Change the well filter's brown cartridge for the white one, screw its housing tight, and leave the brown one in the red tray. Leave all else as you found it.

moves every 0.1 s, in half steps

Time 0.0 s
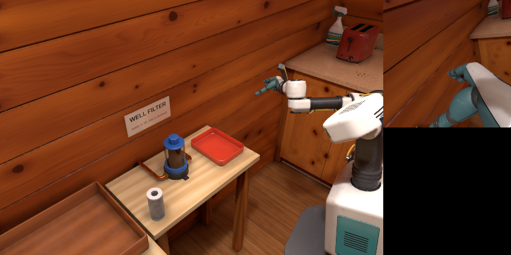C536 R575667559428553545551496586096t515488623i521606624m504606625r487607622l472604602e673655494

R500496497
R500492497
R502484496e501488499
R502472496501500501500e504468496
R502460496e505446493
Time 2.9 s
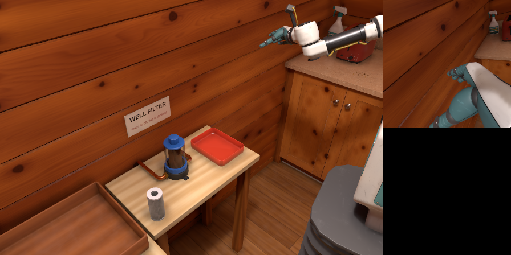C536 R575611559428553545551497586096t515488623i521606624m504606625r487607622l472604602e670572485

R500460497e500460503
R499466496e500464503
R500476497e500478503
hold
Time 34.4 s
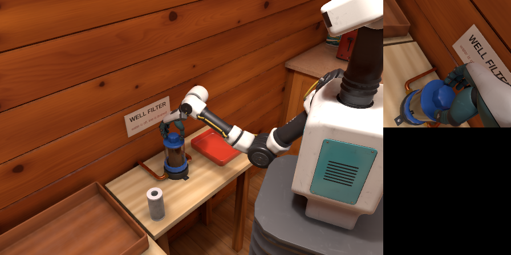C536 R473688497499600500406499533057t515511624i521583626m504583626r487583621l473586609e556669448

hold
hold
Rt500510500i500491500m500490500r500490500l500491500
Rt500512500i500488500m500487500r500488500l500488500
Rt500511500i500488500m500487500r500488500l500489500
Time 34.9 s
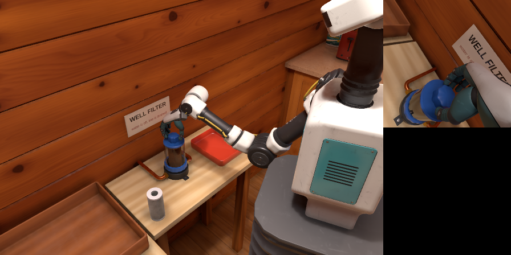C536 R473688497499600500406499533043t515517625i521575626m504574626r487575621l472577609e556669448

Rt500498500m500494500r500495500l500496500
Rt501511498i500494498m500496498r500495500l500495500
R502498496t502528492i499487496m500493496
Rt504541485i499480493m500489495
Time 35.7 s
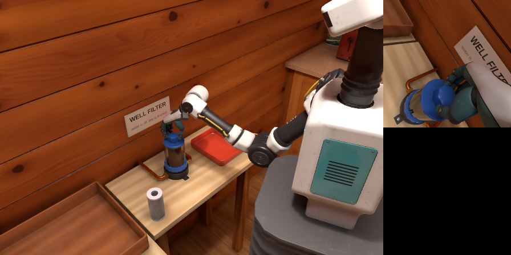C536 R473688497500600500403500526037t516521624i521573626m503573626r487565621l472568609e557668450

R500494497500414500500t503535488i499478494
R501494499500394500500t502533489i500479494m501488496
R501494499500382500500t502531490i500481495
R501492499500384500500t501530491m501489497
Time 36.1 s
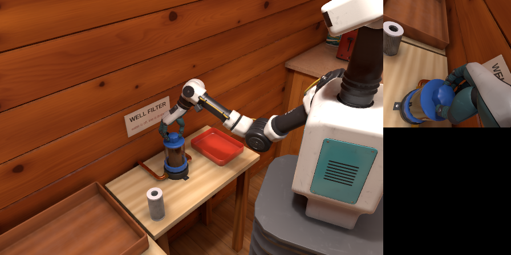C536 R473688497500600501408500460038t516520624i521573626m503572626r487565621l472568609e555660463

R501492499499396501500t501529491i499482495
R501492499499408501500t500529492
R501492499501420501500t500528492i499482496
R500492497501434501500
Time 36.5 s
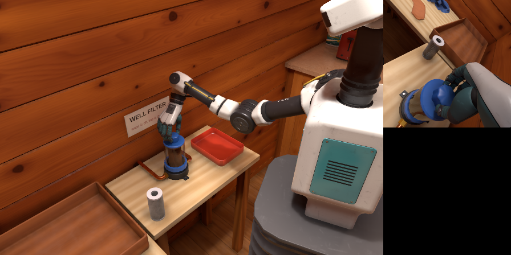C536 R473687497499600500452500412038t516520624i521573626m504573626r487565621l472568609e542644469

R500488497500456500500
R502484496501478499500
R502482496
Rt499527492
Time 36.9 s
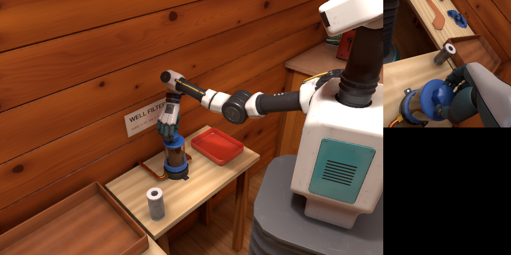C536 R474687498500600500470500405038t516520624i521573626m504573626r487565621l472568609e536637469

Ri499482495
hold
Ri499483495
R500486497t499519496i499488498m501492498
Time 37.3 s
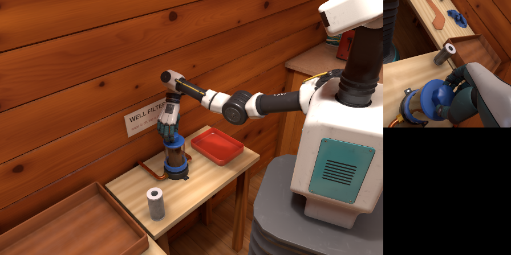C536 R474687497500600500470500405038t516520624i521573626m504573626r487565621l472568609e536637469

R500492497t500506499i500496499m500498499
R500496497501504501500t500499500i500501500m500501500r500501500l500501500
R501498499500518500500t500497500i500503500m500503500r500504500l500504500
R503500497500534500500t499495500i500505500m500505500r500507500l500507500
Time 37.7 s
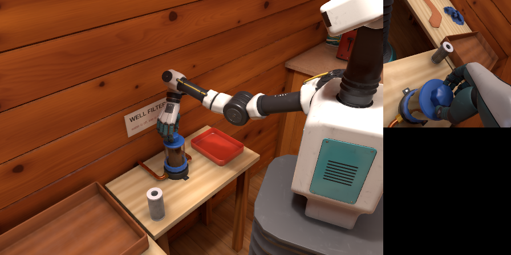C536 R473687498499600500466500406043t516518625i522576626m504574626r487566621l472569609e537638469

R504502496499554499500t499490499i500511499m500510499r500512500l501514500
R503502494499570499500t499493500i500508499m500507499r500513500
R503500494500588500500t500497500i499503500r500511500
R502500493500600500500l500504500
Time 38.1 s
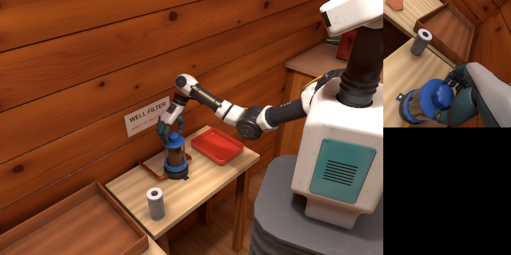C536 R473687498500600500428500431059t515510624i521585625m504583626r487581621l473583609e549653467

R502498493500608500500t500501500i500498500
R497496494500610500500
R499498496500602500500
R497498497500588500500
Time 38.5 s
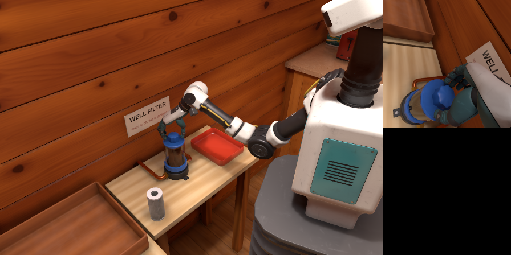C536 R473687497499600500400499504057t515511624i521583625m504583625r487583621l473585610e558666456

R499498499500566500500
R500498497500548500500
R501498499500526500500
hold
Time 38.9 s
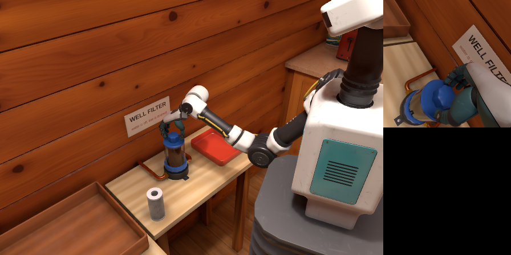C536 R473687497499600500406499533057t515511624i521583625m504583625r487583621l473585610e557669448

hold
hold
hold
Rt500511500i500489500m500489500r500489500l500491500
Rt500513500i500488500m500488500r500488500l500489500
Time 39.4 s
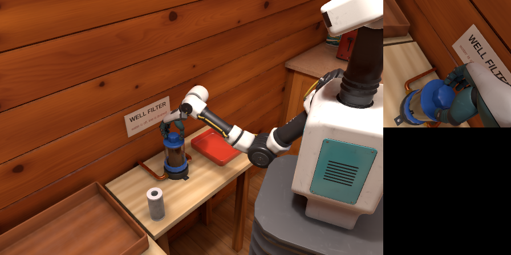C536 R473688497499600500406499533046t515516624i521577625m504577626r487577622l473580610e557669448

Rt500512500i500488500m500488500r500488500l500490499
Rt500498500i500499500r500495500l500496500
Rt501512498i499493499m500497499r500496500l500496500
Rt502528492i499486496m500494497
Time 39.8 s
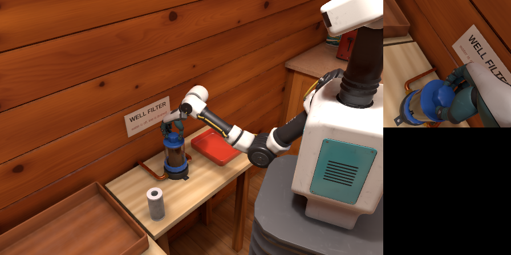C536 R473687497499600500406499533040t515518625i521573626m504573626r487569622l473572609e556669448

R502496496t504541485i499479494m500490496
Rl500499500
R500494497500490500500t504540485i499476493m501486496r500498500l500497500
R500494497501470499500t504539485
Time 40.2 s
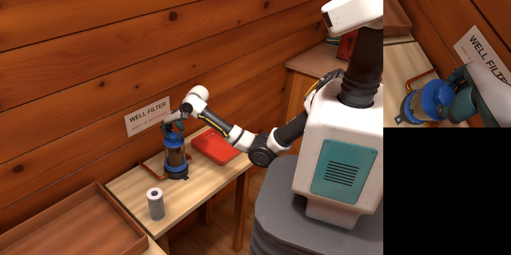C536 R473688497499600500404500529037t516521624i521573626m503573626r487567622l473569609e557669449

R500492497501442499500t503538486
R500492497500410500500t503536487i500477494m501487496
R501492499500392500500t502534488i500479494m501488496
R501492499499382501500t502532490i499480495m501489497
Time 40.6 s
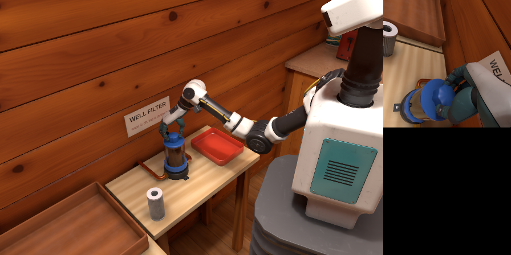C536 R474687497500600501405500468038t516521624i522573626m504573626r487566621l473568609e557663460

R501490499499386501500t501530491i499481495
R501490499499396501500t501529492i499482496m500490497
R500490497501410501500t500527492
R500490497501424501500i499483496
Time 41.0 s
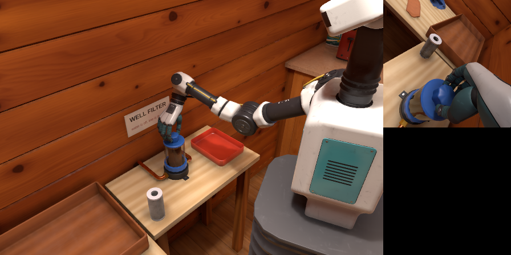C536 R474687498499600500447500415038t516520624i521573626m503573626r487566621l473568609e545648468

R500490497500436500500t500526493m501490497
R500486497500458500500t500527492i499482495
R502480496501480499500
R502480496t500528491i499481495
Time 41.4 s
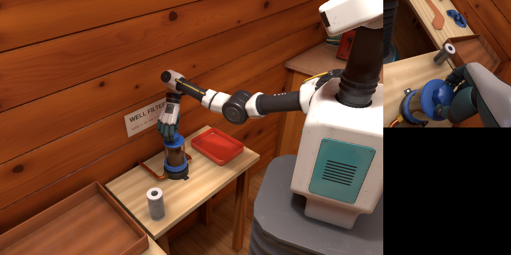C536 R474687498500600500470500405038t516520624i521573626m504573626r487566621l473568609e536637469

Rt500529491m501489496
R502480496501500501500
hold
Rt502530491m500489497
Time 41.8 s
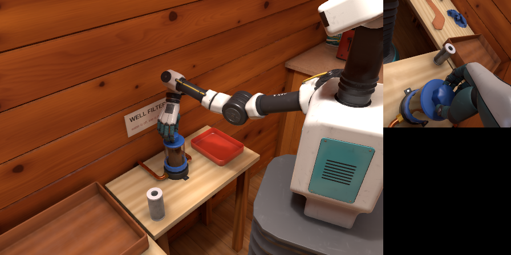C536 R474687498500600500470500405038t516520624i522573626m504573626r487566621l473568609e537638469

R502484496t501520495i499488497m500493498
R502490496t500505499i500497499m500498499
R502496496500504500500t500498500i500501500m500502500r500502500l500502500
R502498496500518500500t500496500i500503500m500504500r500504500l500504500
R502500496500536500500t499493500i500506500m500507500r500509500l500509500
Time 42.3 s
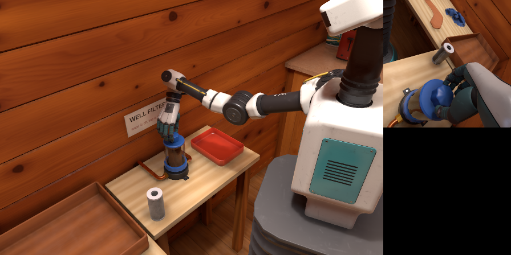C536 R473686498499600500465500406043t517517625i522576626m504575626r487568622l473570609e537639469

R504504496499558499500t499490499i499511499m500509499r500512500l500516500
R504504496499576499500t499494500i499506500m500506499r500513500
R504504496500594500500t499498500
R500502494500604500500i500499500
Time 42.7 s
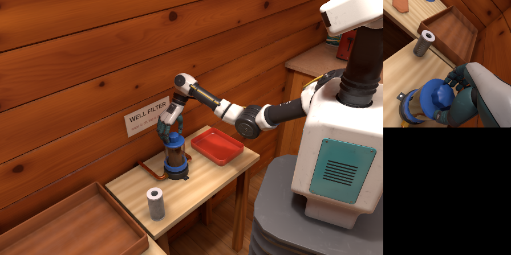C536 R473687498499600500425500434059t515510624i521584626m504583625r487582622l472585609e550654467

R500502494500608500500m500499500
R499500493500606500500
R497500494500600500500
R497498497500586500500
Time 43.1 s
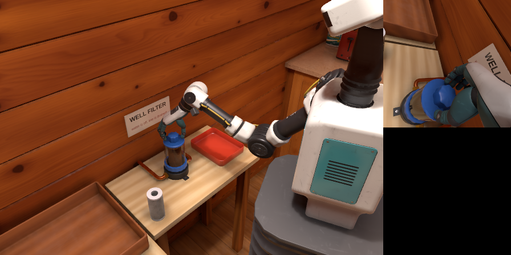C536 R473688497499600500400499492058t515510624i521583625m504583625r487583622l473586609e558666456

R499500499500564500500
R501500499500542500500
R501498499500522500500
hold
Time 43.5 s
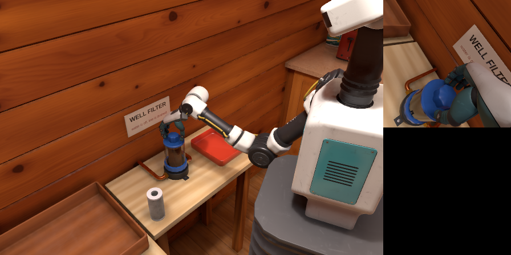C536 R473688497499600500406499533058t515510624i521583625m504583625r487583622l473586609e557669448

hold
Rt500501500i500499500m500499500r500499500
Rt500512500i500488500m500488500r500488500l500489500
hold
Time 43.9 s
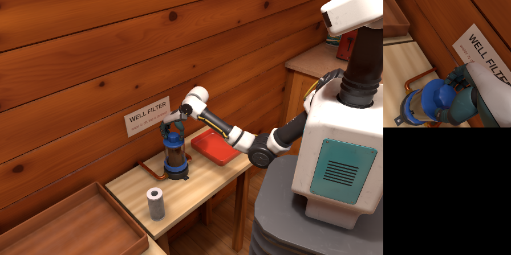C536 R473688497499600500406499533045t515516625i521576626m504576626r487577622l473579610e557669448

Rt500511500i500488500m500488500r500488500l500490499
Rt500499500i500499500m500499500
Rt501516497i500492498m500496498l500496500
Rt503532491i499485496m501493497
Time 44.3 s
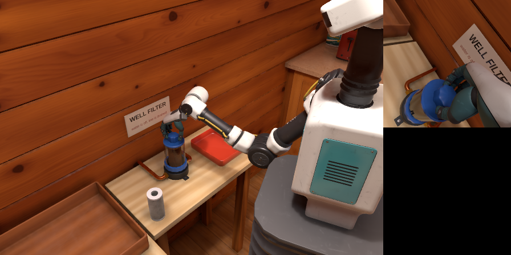C536 R473688497499600500406499533039t515519625i521573625m504573625r487568622l472572609e557669448

Rt504541485i499479494m501489496
Rt504539486
R500496497501486499500t504540485i499476493m500486496r500497500l500497500
R500496497501464499500
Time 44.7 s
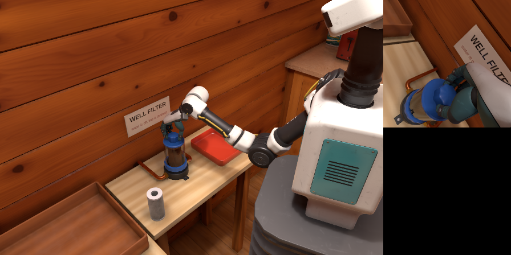C536 R473688497500600500404500527037t516521624i521573625m503573625r487567622l472569609e557669448

R500496497500434500500t503539485
R503496497500406500500t503536487i499477494
R504494499500388500500t502534488i500478494m501487496
R504494499500380500500t502532489i500479494m501488496
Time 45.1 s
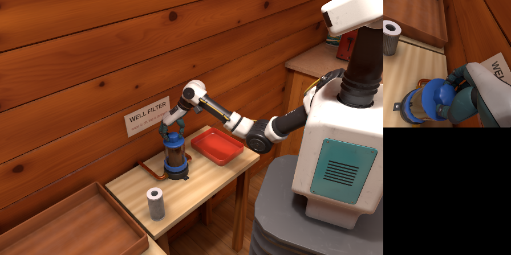C536 R474688497500600501407500464037t516521624i521573626m503573625r487565622l472568609e557663461

R501494499500388500500t501531490i500480495
R500492497500400500500t501530491i499481495m501488497
R500492497500412500500t501529491m501489497
R503492497500426500500t501528492
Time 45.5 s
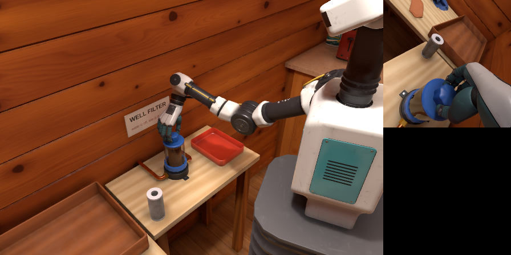C536 R473688497500600500450500414038t515521624i521573626m503573626r487565622l472568609e544648468

R503492497500440500500i499482496
R503488497500464500500
R502482496500484500500
hold
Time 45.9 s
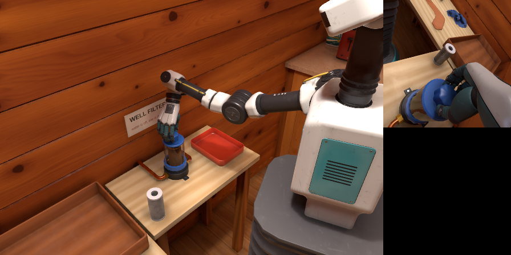C536 R474687498500600500470500405038t515520624i521573626m504573626r487565622l472568609e536637469

hold
R502492496
hold
hold
hold
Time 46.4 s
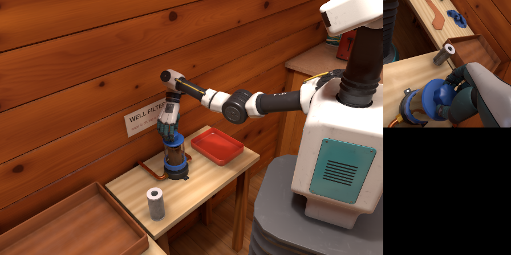C536 R473686497500600500470500405038t515520624i521573626m504573626r487565622l472568609e536636469

R503494497
hold
R504492496
hold
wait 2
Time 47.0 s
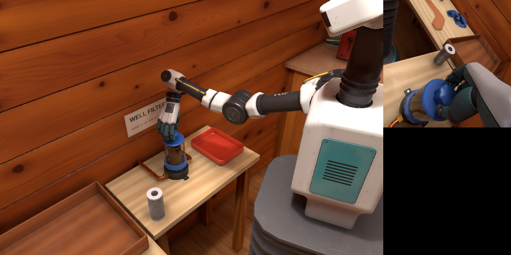C536 R474686497500600500470500405038t515520624i521573626m504573626r487565622l472568609e536637469

R503482497
R503470497501504501500
R500454497501522501500
R502444496500540500500
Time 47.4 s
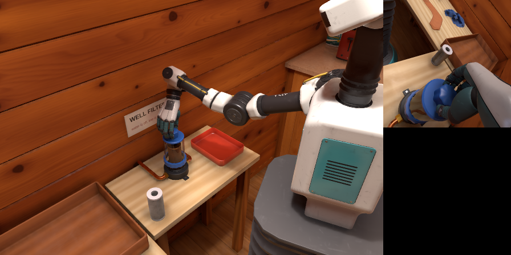C536 R474683498499600500468500405038t515520624i521573626m504573626r487565622l472568609e538639470

R503430494500558500500
R503420494500570500500
R502410496500580500500
R502404496500584500500
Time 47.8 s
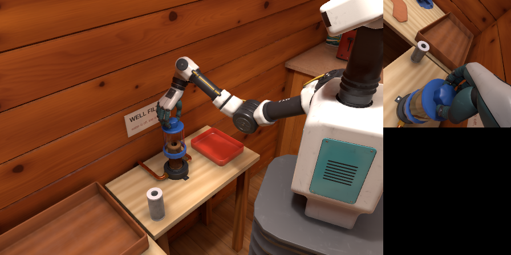C536 R474668498499600501427500431038t515520624i521573626m504573626r487565622l472568609e547648470

R510408491500586500500
R523422484499582501500
R553452475499572501500
R585482468499560499500
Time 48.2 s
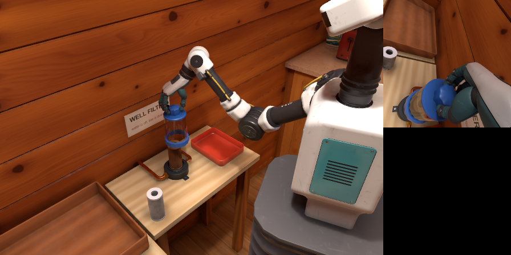C536 R479653495499600501402499480038t515520624i521573626m504573626r487565622l472568609e552655468

R605504464499552499500
R608508461500548500500
R601522462500546500500
R591542466500544497500
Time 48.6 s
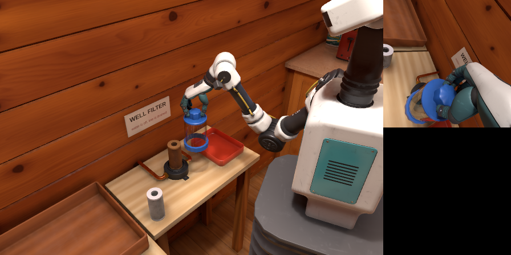C536 R497655490498600501401498511038t515520624i521573626m504573626r487565622l472568609e571667465

R563566474499536499500
R536586483499526499500
R515598492499516499500t503528492i499482495
R502602496500512497500
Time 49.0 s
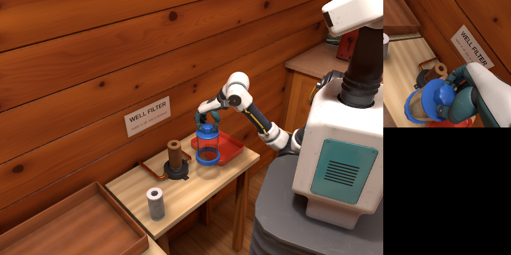C536 R509672485499600500406499535038t515520624i521573626m504573626r487565622l472568609e586676453

R499594499501510499500
R500588497501510499500
R500568497500508500500
R500548497
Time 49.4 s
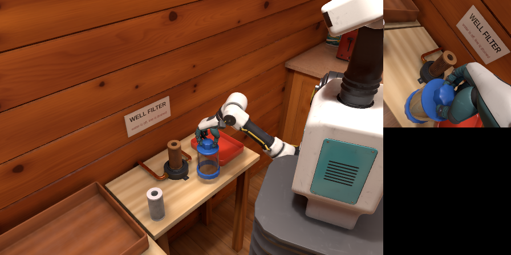C536 R509690485500600500409500541038t515520624i521573626m504573626r487565622l472568609e591680442

R499522499501502501500t503529491i499481495m501488496
hold
hold
hold
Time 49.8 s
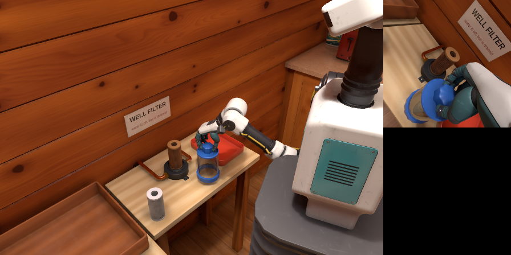C536 R509694486499600500409499542038t516520624i521573626m504573626r487565622l472568609e592680440

hold
hold
R499496499
hold
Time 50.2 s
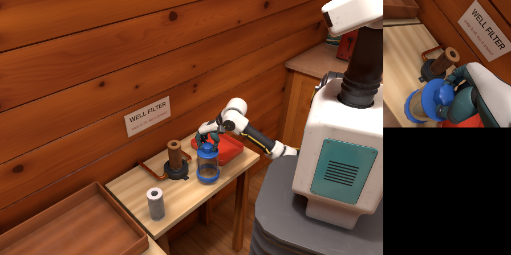C536 R509694486499600500409499542038t516520624i521573626m504573626r487565622l472568609e592680440

hold
R499494499
hold
hold
R500508497
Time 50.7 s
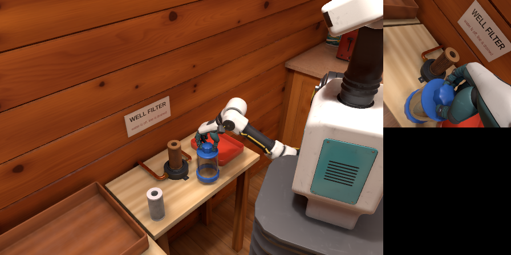C536 R508694486499600500409499542038t516520624i521573626m504573626r487565622l472568609e592680440

R500520497
R500526497t502530491
R500524497
R500514497
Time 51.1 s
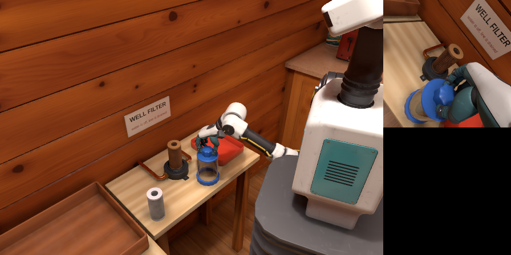C536 R508699486499600500409499542038t516520624i521573626m504573625r487565622l472568609e594681439

hold
R497500497
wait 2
Rt501516497i499490498m500494499
R500498497t499500500i500499500m500499500
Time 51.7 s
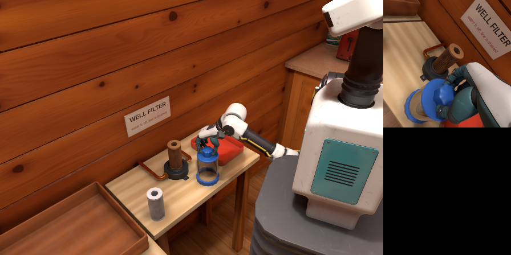C536 R508699486499600500409499542038t515520624i521573626m504573626r487565622l472568609e594681438

R500494497t500498500i500502500m500502500r500502500l500502500
R500490497t500496500i500504500m500504500r500505500l500505500
R500476497t500490499i500510499m500510499r500512500l500516500
R499460499t500481499i500519499m500519499r500526500l499523499
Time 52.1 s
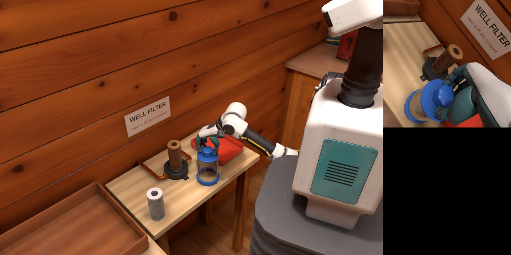C536 R508698485499600500409499542049t515514624i521578626m504578626r487571622l472575610e594681439

R488444508491500502500t500485500i500514500m500515500r500522500l500519498
R474440519480500508500t500493500m500508500
R450460537462500518500
R431486552447500525500
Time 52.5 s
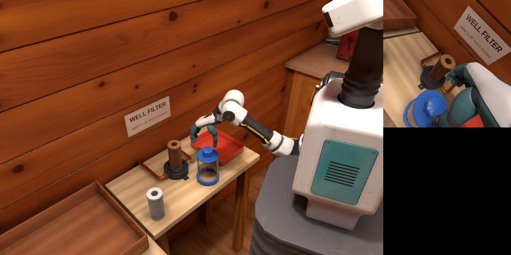C536 R503688489493599487409499542077t515501624i521592625m503593625r487593622l472594608e592676453

R421500564436500528500
R415502567435502530500
R420510557441502530500
R424522545446502527500
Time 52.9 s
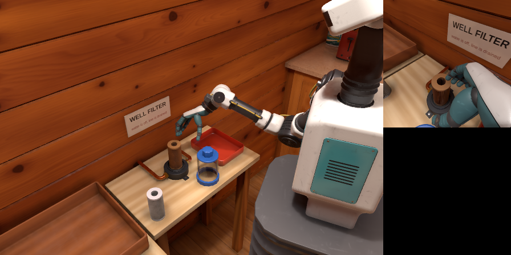C536 R486689500477582448409500541077t515501624i521592625m503593625r487593622l472594608e586666472

R436536528456502524500
R451550509470502517500
R466560490484502509500
R480562478
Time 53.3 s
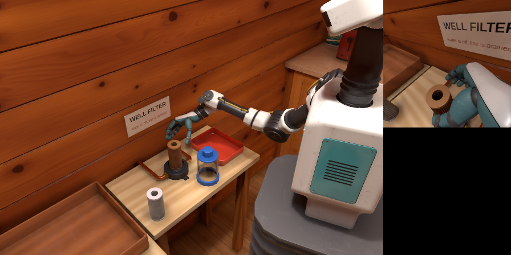C536 R476696503468565431409500541077t515501624i521592625m503593625r487593622l472594608e574662474

R487556474499502501500
R493548477
R495532483
R498514491
